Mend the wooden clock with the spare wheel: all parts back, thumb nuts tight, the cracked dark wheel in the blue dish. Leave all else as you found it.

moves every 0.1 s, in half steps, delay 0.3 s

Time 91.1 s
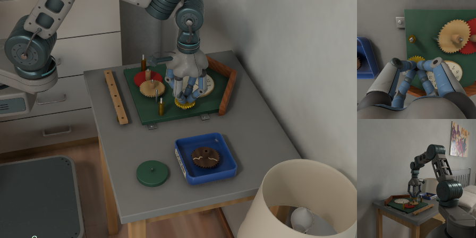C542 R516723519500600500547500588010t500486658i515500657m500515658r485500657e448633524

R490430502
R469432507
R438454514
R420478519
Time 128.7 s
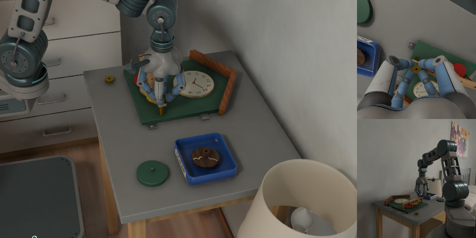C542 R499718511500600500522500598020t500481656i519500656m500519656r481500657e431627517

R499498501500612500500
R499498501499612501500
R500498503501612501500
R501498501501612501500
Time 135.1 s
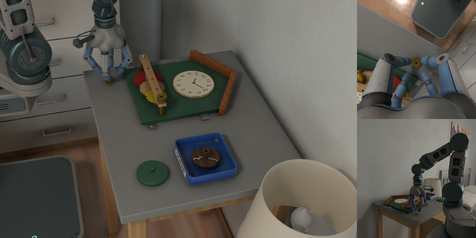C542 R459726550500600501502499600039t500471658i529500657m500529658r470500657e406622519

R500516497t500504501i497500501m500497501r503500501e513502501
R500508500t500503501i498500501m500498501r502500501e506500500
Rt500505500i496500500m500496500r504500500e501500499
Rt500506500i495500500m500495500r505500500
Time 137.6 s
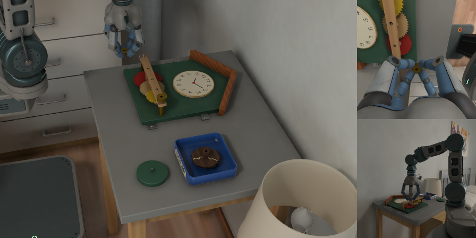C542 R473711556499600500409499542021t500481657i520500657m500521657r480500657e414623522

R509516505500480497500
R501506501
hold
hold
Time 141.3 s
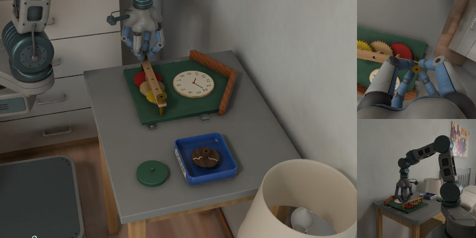C542 R484718561500600500537500593021t500481657i520500657m500520657r480500657e425624531

R500502500500622500500
R500500500501622499500
R500500500500620500500
R500500500501620501500
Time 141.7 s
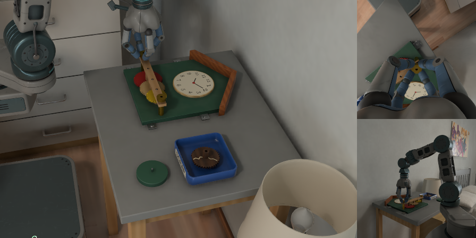C542 R484718562500600499595500531021t500481657i520500657m500520657r480500657e425624531

R500502500500620500500
R500500500500622500500
R500500500500622500500e500500506
R500502500500620500500
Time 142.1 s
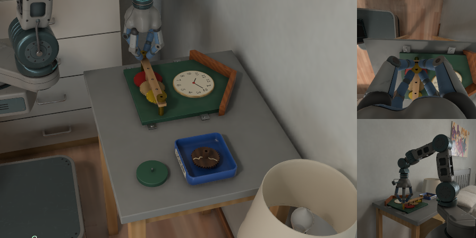C542 R484718562500600500584500446021t500481657i520500657m500520657r480500657e424623534

R500500500500620500500
R500500500500622500500
R500502500500614500500t500508496i487500494m500486493r513500494
R500502500500576500500t500503499i496500498m500495498r504500498
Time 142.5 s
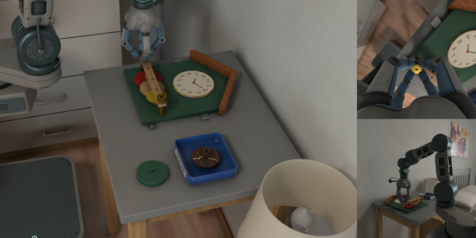C542 R484718562500600500511500401021t500481657i520500657m500520657r480500657e424623535

R500500500500532500500t500499500i501500500m500501500r499500500
Rt500497500i503500500m500503500r497500500
R500502500499486499500t500495500i505500500m500505500r495500500
R500502500499446499500
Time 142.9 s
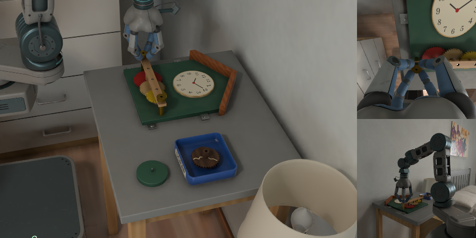C542 R484718562500600500447500415022t500480657i520500657m500521657r479500657e423623538

R500500500500406500500t500497500i502500500m500502500r498500500
R500498500500384500500t500498500i501500500m500501500r499500500
R501498501500380500500i501500500e506502481
R500500500500380500500
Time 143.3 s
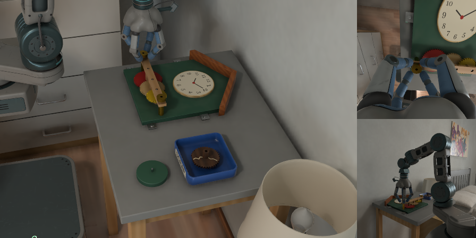C542 R484718562500600500461500408031t500476658i525500657m500525657r475500657e423623538

R499500499500382500500
R500500500500382500500
R500500500500380500500
R501500499500380500500r499500500
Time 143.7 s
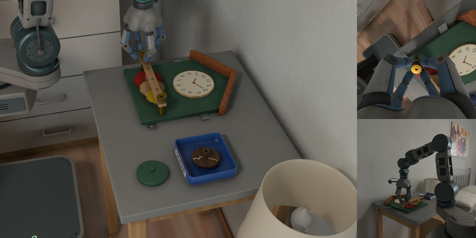C542 R484718562500600500553499415033t500474658i526500657m500526657r474500657e424623535

R500500500500382500500
R499500501499382501500
R500500500499380501500
R500500500500380500500
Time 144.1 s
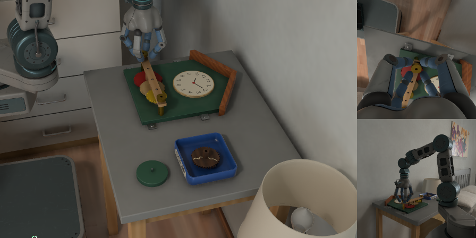C542 R484718562501600500599499486034t500474658i526500657m500526657r474500657e424623533

R500500500500382500500
R500498500500382500500
R500500500500382500500
R500500500500380500500
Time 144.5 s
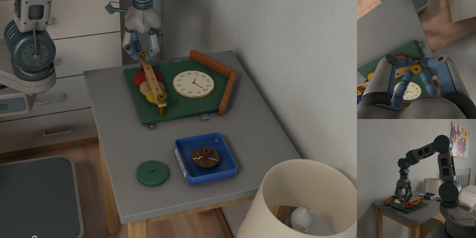C542 R484718562500600500574500567034t500474658i526500657m500526657r473500657e425624532

R500500500500380500500
R500500500500382500500
R500500500500382500500
R500500500500380500500
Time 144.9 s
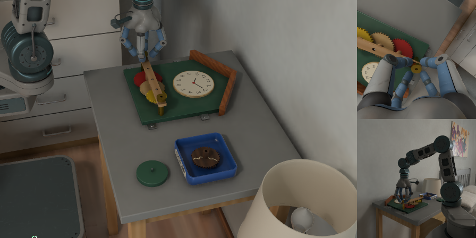C542 R484718562500600500496500600034t500474658i526500657m500526657r473500657e425624530

R500500500500380500500
R500498500501382499500
R499498499501388499500t500505500i496500500m500495500r504500500
R499500499500422500500
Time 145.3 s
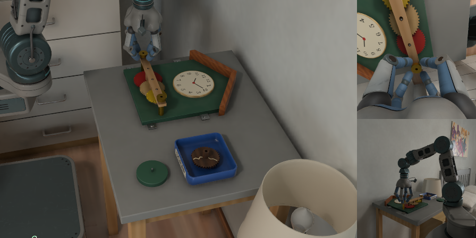C542 R484718562499600500428499570034t500474658i526500657m500526657r473500657e426625530

R500500500499460499500t500505500i496500500e503506494
R500500500500486500500t500505500i496500500m500495500r504500500
R499500499500496500500t500505500i496500500m500499500r504500500
Rt500501499i496500500r504500500
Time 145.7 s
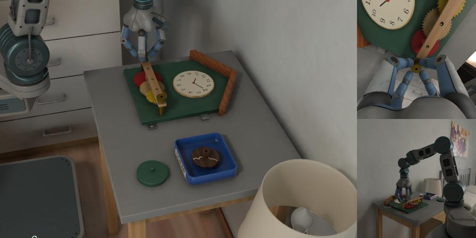C542 R484718562499600500400499499026t500478658i523500657m500522657r476500657e426625529

Rt500504498i497500499m500495498r502500499
Rt500508496i490500495m500488495r509500496
R500500500500528500500t500513494i484500491m500482491r515500492
R500500500500574500500t500514493i482500490m500481490r517500491
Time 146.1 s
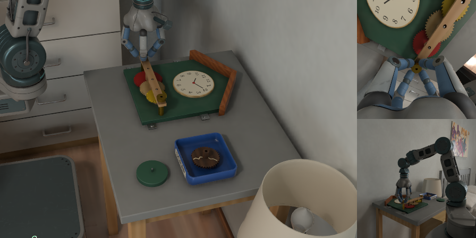C542 R484717562500600500400500495024t500479659i521500658m500522658r479500658e426626528

R500500500500608500500i483500491
R499500501500620500500t500513494
R499500501500620500500
R500500500500620500500
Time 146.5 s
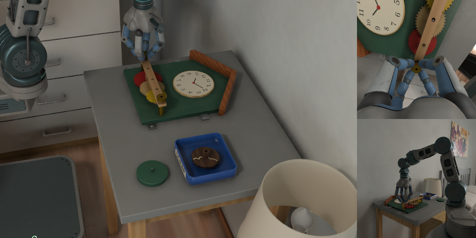C542 R484718562500600500402500519021t500480657i519500657m500520657r480500657e426626528

R500500500500622500500
R500500500500622500500
R500500500500620500500
R500500500500620500500
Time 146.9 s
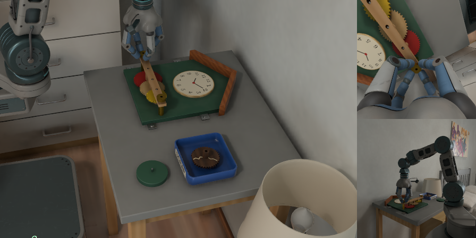C542 R484718562500600500461500592021t500480657i519500657m500520657r480500657e426625529

R500500500500622500500
R500500500500622500500
R500500500500620500500e500502503
R500500500501620501500
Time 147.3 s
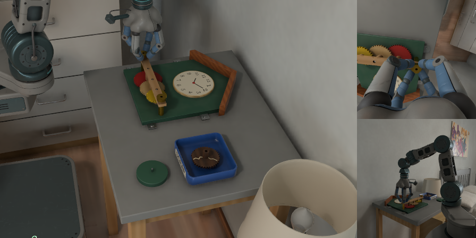C542 R484718562501600500537500593021t500480657i519500657m500520657r480500657e425624530

R500498500501620501500
R500500500500622500500
R500500500500622500500
R500498500500620500500
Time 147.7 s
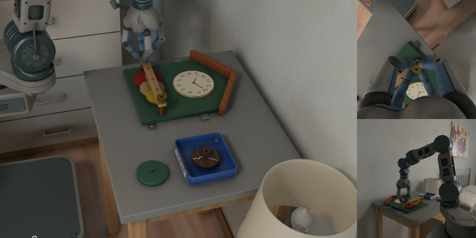C542 R484718562500600500598500520021t500480657i520500657m500520657r480500657e425624531

R500500500500620500500
R500500500500620500500
R500498500500620500500e497498506
R500498500500622500500
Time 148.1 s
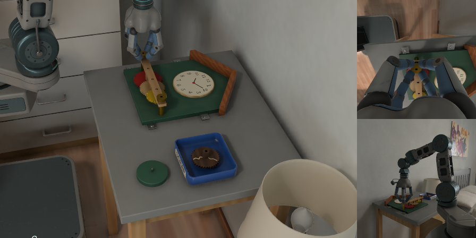C542 R484718562500600500584500445021t500480657i520500657m500520657r480500657e424623534

R500500500500622500500
R500500500500622500500
R500498500500596500500t500506497i491500496m500490496r508500496
R500498500500552500500t500499500i501500500m500499500r499500500
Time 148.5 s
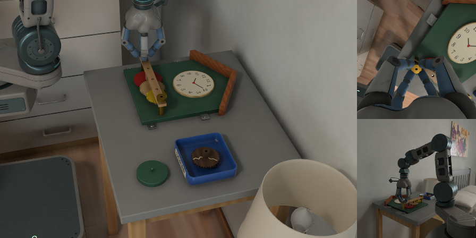C542 R484718562500600500500500400021t500480657i519500657m500520657r480500657e424623536

Rt500498500i502500500m500502500r498500500
R499500501499498499500t500496500i504500500m500504500r496500500
R499500501499468499500t500496500i504500500m500504500r496500500
R500500500500424500500t500497500m500503500r497500500
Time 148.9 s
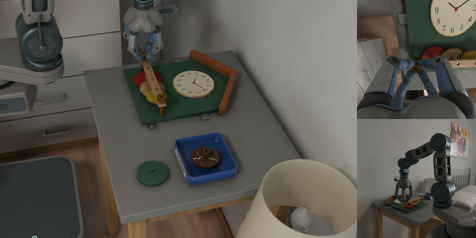C542 R484718562499600500446500416023t500479658i521500657m500521658r478500657e423623538

R501500499500394500500t500498500m500502500r499500500e509502481
R500500500500382500500i501500500m500502500
R500500500500380500500t500499500i501500500r499500500
R500500500500380500500
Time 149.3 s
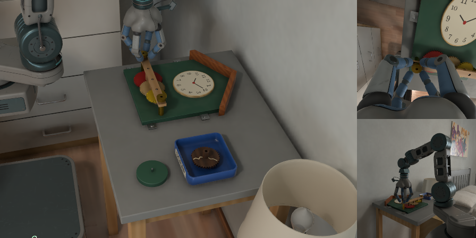C542 R484718562500600500480500402031t500475658i525500657m500525658r475500657e423623538

R500500500500382500500i501500500
R499500499500382500500
R500500500500382500500
R500500500500380500500
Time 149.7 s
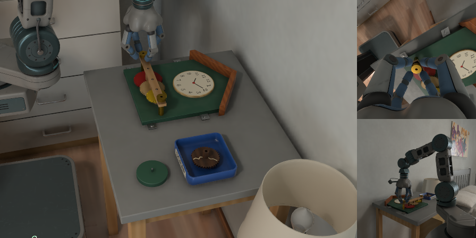C542 R484718562500600500562499422034t500474658i526500657m500526658r474500657e424623534

R500500500500380500500
R500500500499382501500
R500500500499382501500
R500500500500382500500
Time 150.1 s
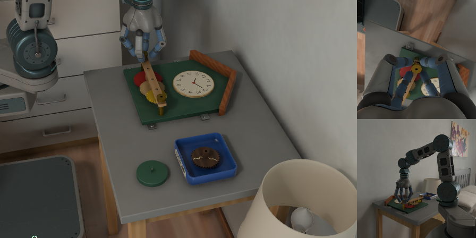C542 R484718562501600500600499497034t500474658i526500657m500526658r474500657e424623533

R500500500500382500500
R500500500500380500500
R500500500500380500500
R500500500500382500500
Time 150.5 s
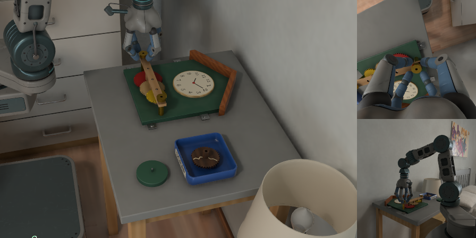C542 R484718562500600500567500574034t500474658i526500657m500526658r474500657e425624531

R500500500500382500500
R500500500500380500500e501506490
R500500500500380500500
R499500499500382500500
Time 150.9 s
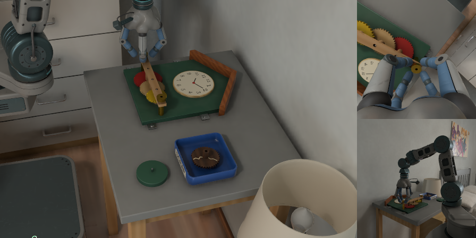C542 R484718562500600500486500599034t500474658i526500657m500526658r474500657e425624530

R500500500500382500500
R500500500501380499500
R500498500501402499500t500505500i495500501m500494500r504500501
R500498500500442500500i495500501
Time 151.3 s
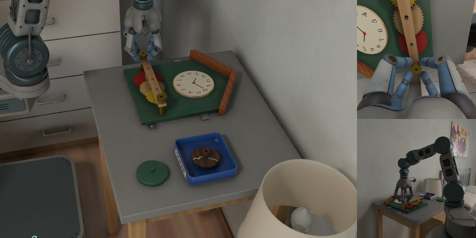C542 R484718562499600500415499553034t500474658i526500657m500526658r474500657e426625529

R500500500500476500500t500506500i495500500m500494500r504500500
R500500500500492500500t500506500i494500500m500494500r506500500
Rt500501500i493500500m500499500r506500500
Rt500502499i498500499m500497499r502500499
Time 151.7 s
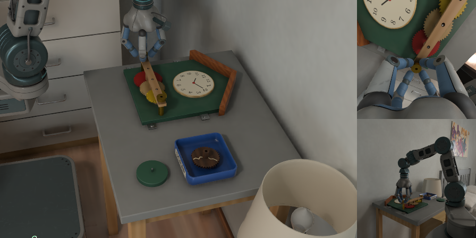C542 R484718562499600500400500497025t500478658i523500658m500522658r477500658e426626529

Rt500507496i491500495m500490495r507500496
R500502500500508500500t500512494i484500491m500483491r514500492
R500502500500550500500t500514493i480500489m500479489r519500490
R499500501500594500500i481500490m500480490r518500491
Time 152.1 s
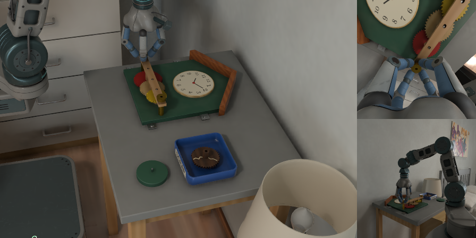C542 R484718562500600500400500495023t500479658i521500659m500521659r479500658e426626529

R499500501500616500500r517500491
R499500501500620500500
R500500500500622500500m500481490
R499500501500622500500e500500500
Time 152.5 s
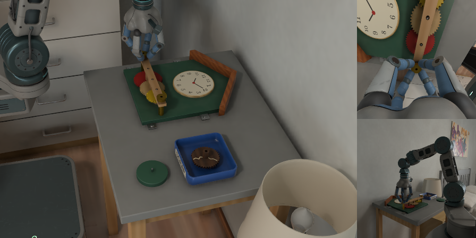C542 R484718562500600500408500540021t500480657i520500658m500520658r480500657e426625529

R499500501500620500500
R500500500500620500500
R499500501500620500500
R499498501500622500500
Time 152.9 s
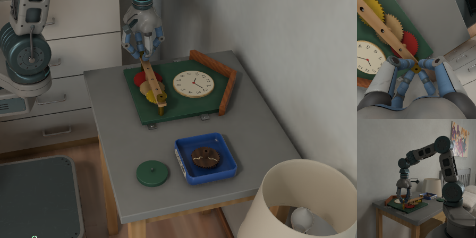C542 R484718562500600500463500593021t500480657i520500658m500520658r480500657e425625529

R500498500501622501500
R501500501501620501500
R501500501500620500500
R500498500500622500500e500500503
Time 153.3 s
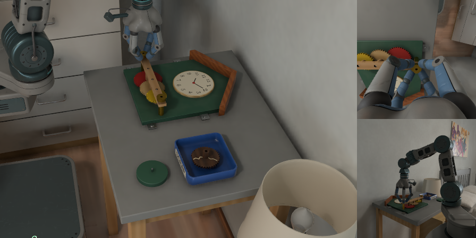C542 R484718562501600500557500582021t500480657i519500657m500520658r480500657e425624531

R500498500500622500500
R500500500500620500500
R501500501500620500500
R500498500500620500500
